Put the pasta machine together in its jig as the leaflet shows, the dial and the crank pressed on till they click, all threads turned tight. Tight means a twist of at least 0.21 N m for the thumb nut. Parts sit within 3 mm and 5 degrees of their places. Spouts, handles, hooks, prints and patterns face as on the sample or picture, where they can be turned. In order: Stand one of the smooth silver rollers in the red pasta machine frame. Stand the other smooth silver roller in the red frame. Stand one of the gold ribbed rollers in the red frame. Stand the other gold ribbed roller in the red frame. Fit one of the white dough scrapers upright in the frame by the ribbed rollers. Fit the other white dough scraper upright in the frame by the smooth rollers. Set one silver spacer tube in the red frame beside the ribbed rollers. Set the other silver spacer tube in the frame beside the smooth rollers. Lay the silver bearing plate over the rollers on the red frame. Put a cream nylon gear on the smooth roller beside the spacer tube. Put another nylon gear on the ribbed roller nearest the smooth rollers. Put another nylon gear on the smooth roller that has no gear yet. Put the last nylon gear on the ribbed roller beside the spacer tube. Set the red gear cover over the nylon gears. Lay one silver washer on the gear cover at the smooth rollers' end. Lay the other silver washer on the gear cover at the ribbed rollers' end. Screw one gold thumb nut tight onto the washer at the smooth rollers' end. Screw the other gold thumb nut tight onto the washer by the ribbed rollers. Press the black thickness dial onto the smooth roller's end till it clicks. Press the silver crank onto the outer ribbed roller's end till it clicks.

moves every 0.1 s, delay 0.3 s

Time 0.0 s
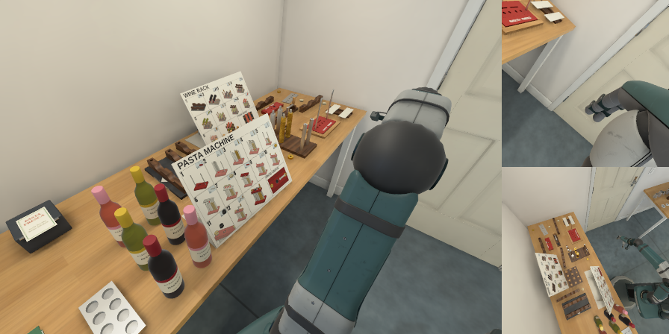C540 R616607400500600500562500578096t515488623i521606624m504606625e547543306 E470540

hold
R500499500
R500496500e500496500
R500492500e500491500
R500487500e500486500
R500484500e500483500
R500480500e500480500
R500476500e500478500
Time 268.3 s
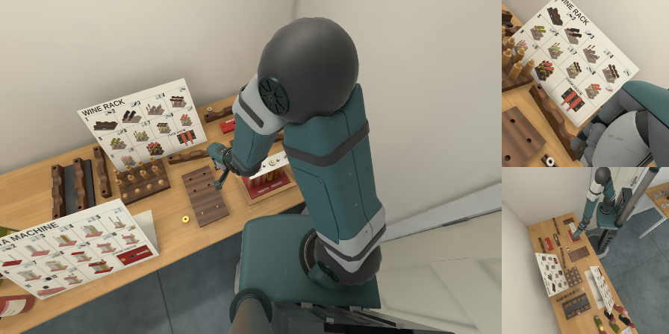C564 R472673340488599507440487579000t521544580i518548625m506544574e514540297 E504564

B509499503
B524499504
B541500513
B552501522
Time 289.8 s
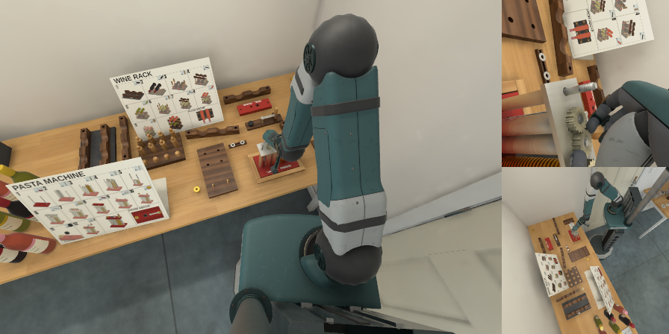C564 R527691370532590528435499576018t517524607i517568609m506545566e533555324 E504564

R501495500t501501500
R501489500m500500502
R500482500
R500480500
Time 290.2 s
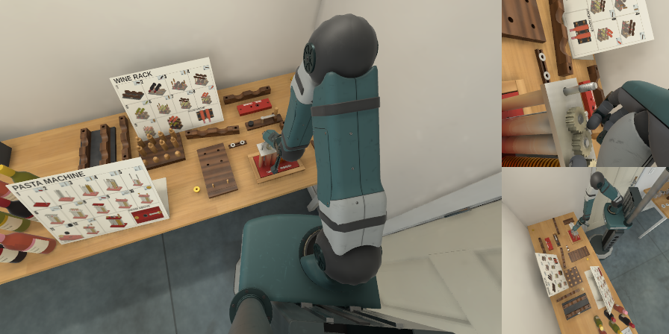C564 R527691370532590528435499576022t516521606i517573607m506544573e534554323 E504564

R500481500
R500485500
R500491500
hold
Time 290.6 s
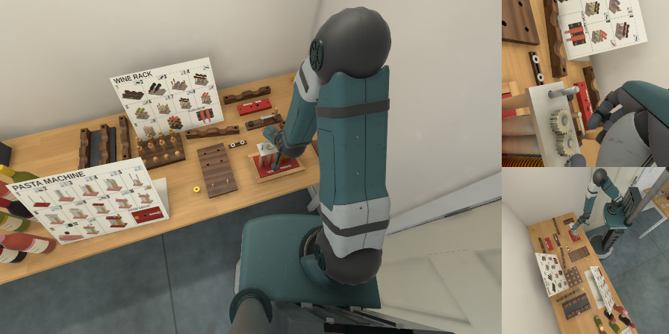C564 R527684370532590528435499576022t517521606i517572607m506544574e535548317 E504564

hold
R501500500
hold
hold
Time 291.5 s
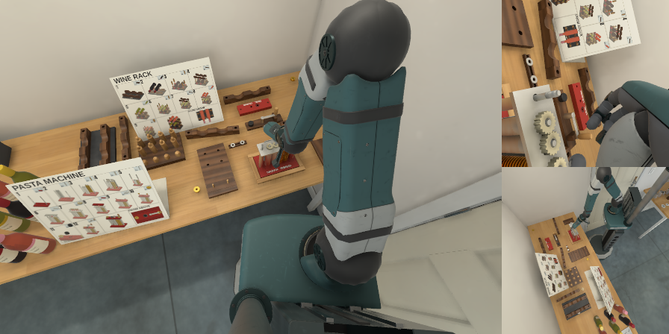C564 R527677370532590528435499576022t517521606i517572607m506544574e536543311 E504564

R501480495
R501489498
hold
hold
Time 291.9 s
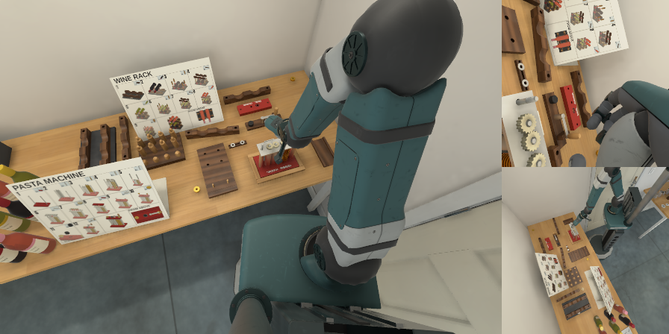C564 R527666367532590529435499576022t517521606i517572607m506544574e538536300 E504564

hold
R500500500 B499500502
B495500509
B489500519
B483500530
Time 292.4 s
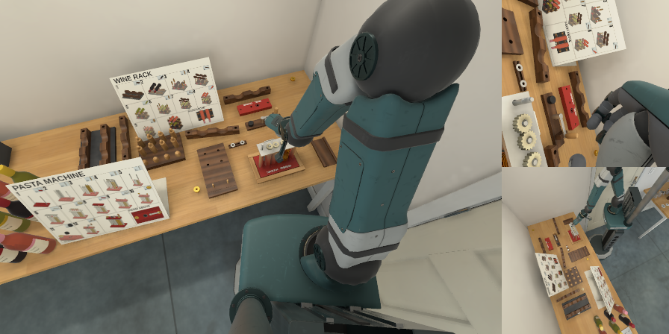C564 R527665367532590528436499576022t517521606i517572607m506544574e538535298 E504564

R499499498 B478499540
B473499550
B468498557
R500500499 B464498563
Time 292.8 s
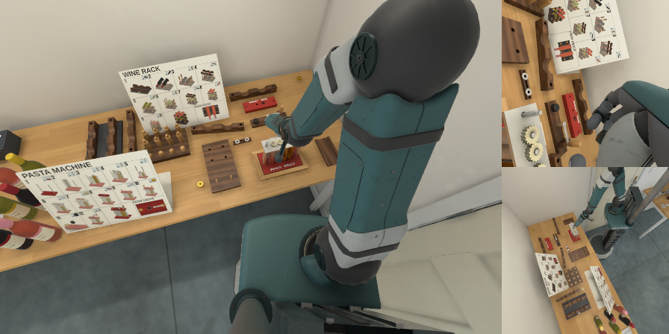C564 R527665367532590528435499576022t517521606i517572607m506544574e537535297 E504564

B460498570
B457497575
B455497582
R499499499 B454496584
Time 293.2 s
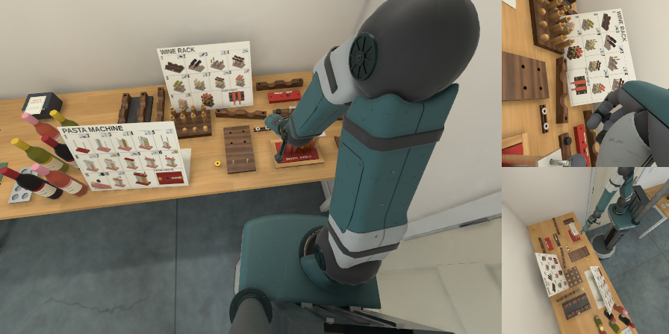C564 R527665367532590528435499576022t517521606i517572607m506544574e537535296 E504564

B454496584
B453496583
B454496581
B455496579
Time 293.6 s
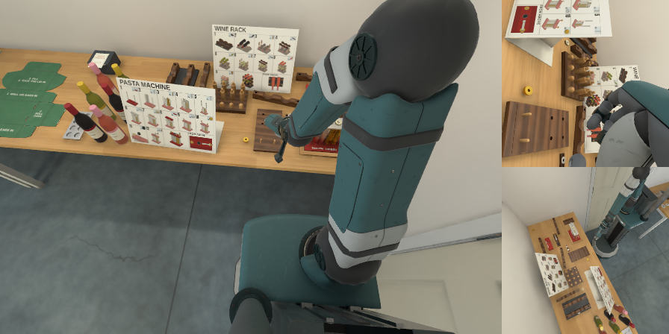C564 R527665367532590528435499576022t517521606i517572607m506544574e537535296 E504564

B458497576
B460497570
B464497564
R501500500 B468498557
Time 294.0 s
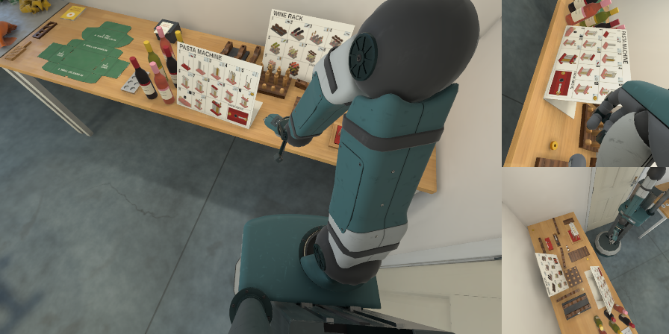C564 R527665367532590528435499576022t517521606i517572607m506544574e537535296 E504564

B473498547
B478499539
B484499530
B489499520
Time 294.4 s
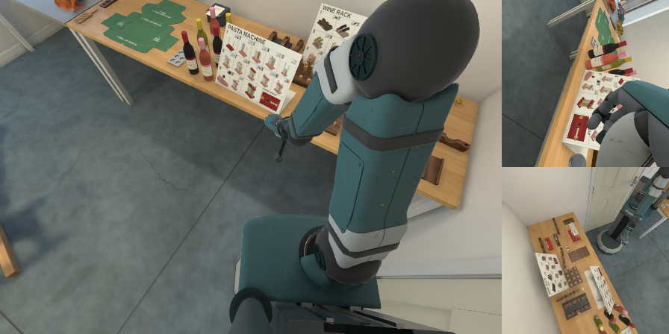C564 R527665367532590529435499576022t517521606i517572607m506544574e538535297 E504564

R501501501 B495499511
B502499504
B509499504
B517499506
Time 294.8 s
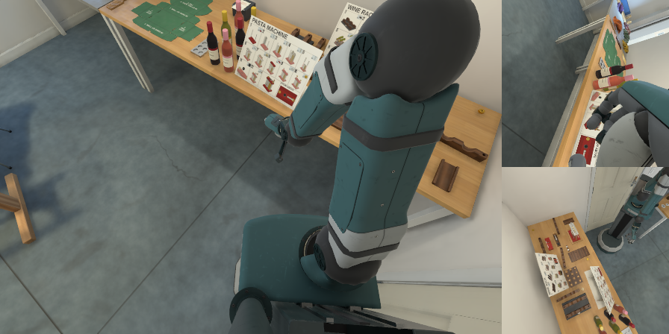C564 R527665367532590529435499576022t517521606i517572607m506544574e538535299 E504564

B525499510
B533500513
B540500516
B547501516
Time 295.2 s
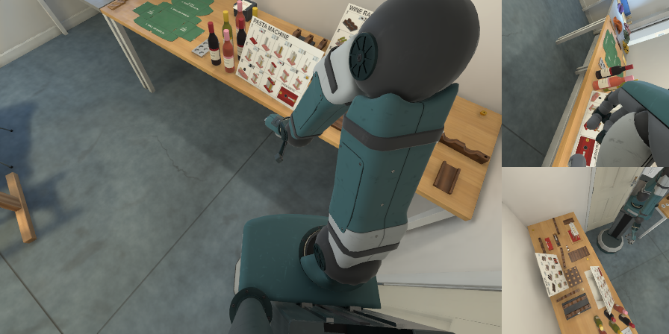C564 R527665367532590529435499576022t517521606i517572607m506544574e538535301 E504564

B552501517
B558501518
B563501517
B567502518
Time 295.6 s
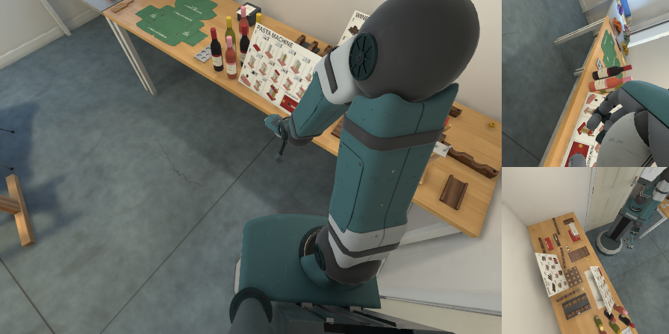C564 R527665367532590529435499576022t517521606i517572607m506544574e538535302 E504564

B570502519
B573502518
B575502517
B576502517
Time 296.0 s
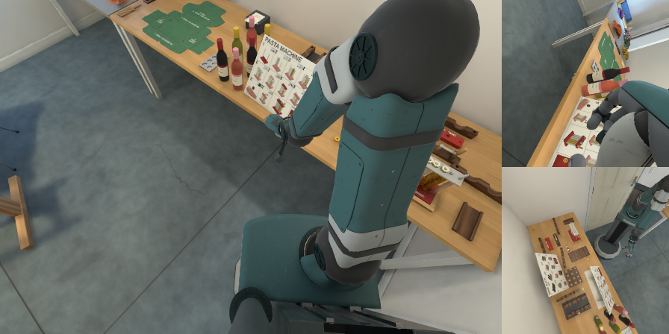C564 R527665367532590528435499576022t517521606i517572607m506544574e538535302 E504564

B576502516
B575502515
B573502514
B571502513
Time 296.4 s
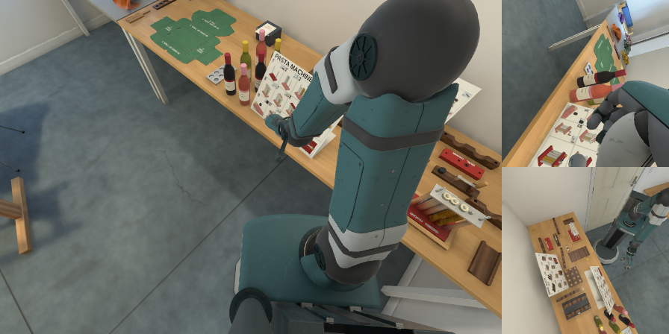C564 R527665367532590528435499576022t517521606i517572607m506544574e538535302 E504564

B567502513
B563501511
B558501510
B553501510
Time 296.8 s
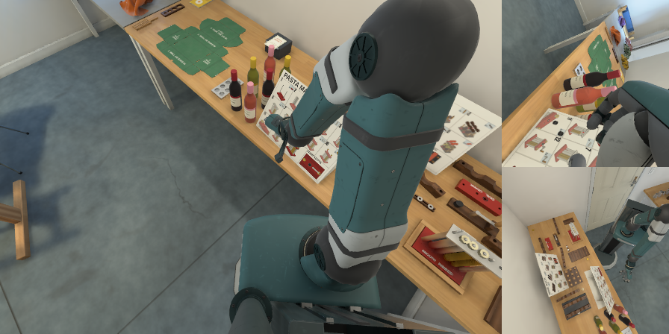C564 R527665367532590528435499576022t517521606i517572607m506544574e538535302 E504564

B546501510
B540501506
R500499499 B533501505
B525501504
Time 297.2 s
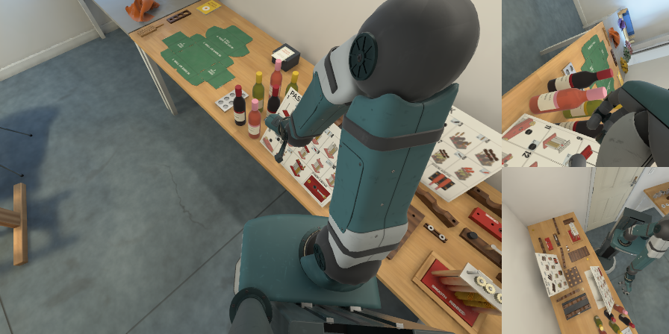C564 R527665367532590528435499576022t517521606i517572607m506544574e538535300 E504564

B517501502
B509501501
hold
hold
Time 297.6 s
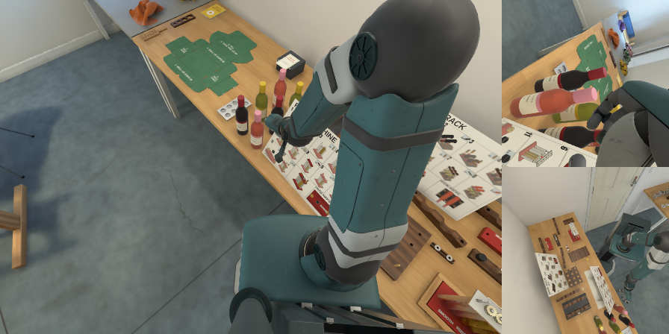C564 R527665367532590528435499576022t517521606i517572607m506544574e538535299 E504564

hold
hold
hold
hold
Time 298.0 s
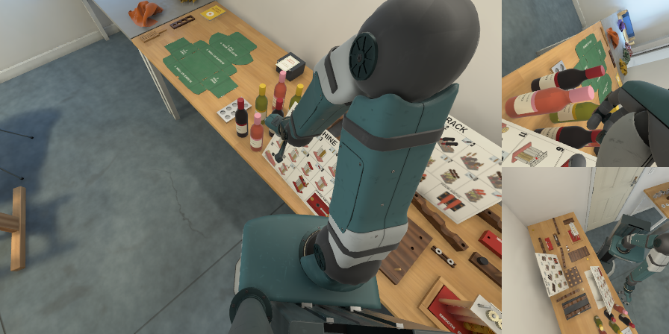C564 R527665367532590528435499576022t517521606i517572607m506544574e538535299 E504564

hold
R501489500500501501500
R503480501499503502500
R506481501498507504500
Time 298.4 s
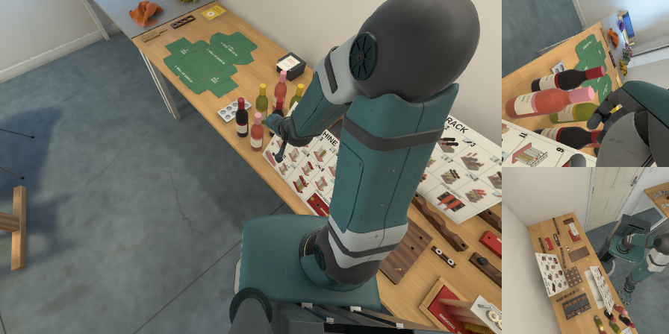C564 R527665367532590528435499576022t517521606i517572607m506544574e538535299 E504564

R509490502497510506500
R511497503496513508500
R513499504496515509500
R514499503496516510500
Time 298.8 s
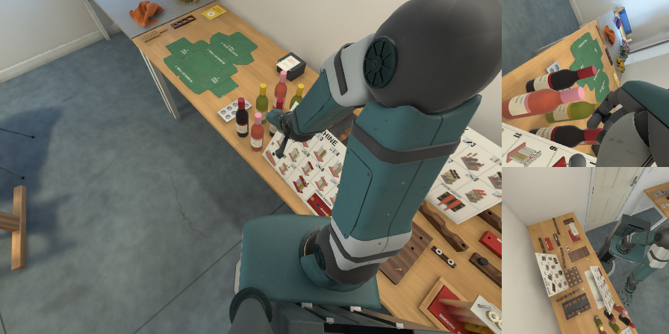C564 R529659367530592525441498581022t517521606i517572607m506544574e540532292 E504564

R514499503496516510500
R514500503496516509500
R515500503497516509500
R515500502497516509500
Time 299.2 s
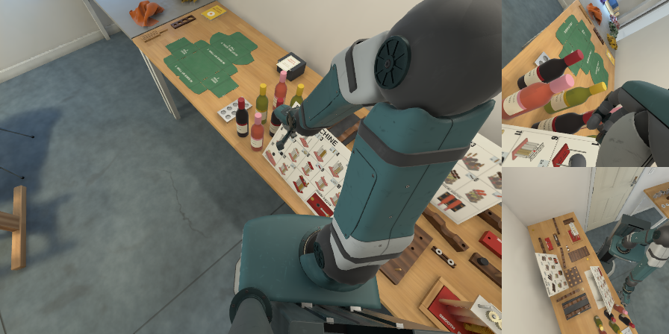C564 R533659368521597514460496591022t517521606i517572607m506544574e542532292 E504564

R515499502497516509500
R515499502497517509500
R515500503497517509500
R515500502497517509500
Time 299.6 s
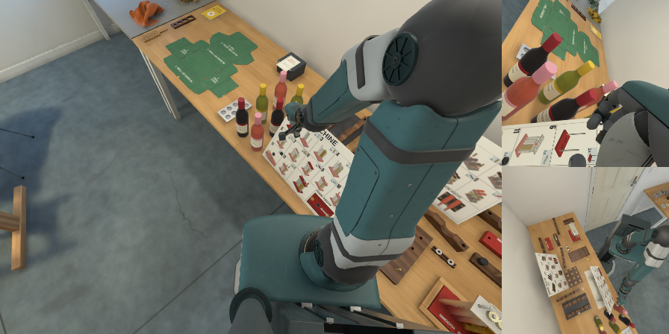C564 R538659368510599505482497598022t517521606i517572607m506544574e544532292 E504564

R515500502497517509500
R515500502497517509500
R515500502498517509500
R515500501498517509500
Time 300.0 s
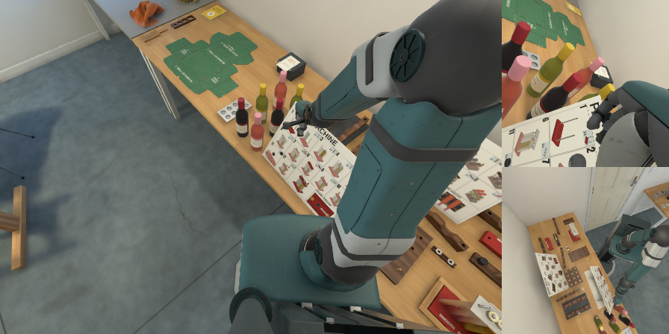C564 R544659369497600500506500600022t517521606i517572607m506544574e546532292 E504564

R515500501498517509500
R515500501498516508500
R515500502498516508500
R515500501497517508500
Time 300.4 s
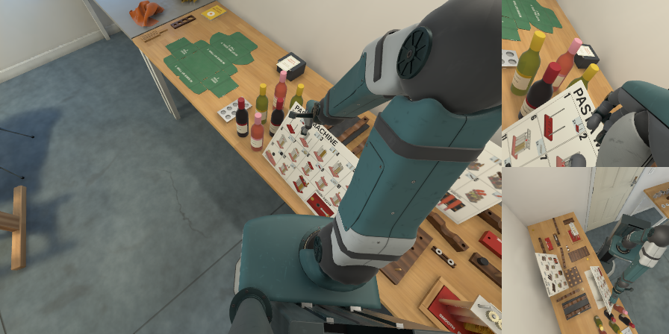C564 R549659370483599499530506595022t517521606i517572607m506544574e548532293 E504564

R515501501497517509500
R515501500497517508500
R515500500498517508500
R515500500498517508500
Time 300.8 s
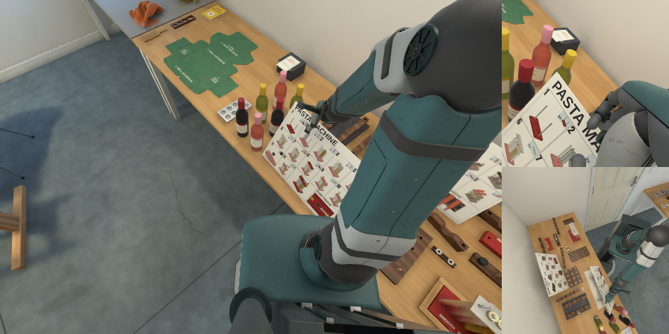C564 R554659370471596501551514585022t517521606i517572607m506544574e550533294 E504564

R514500500497517508500
R514501500497517508500
R514501500497518508500
R515501500497518508500
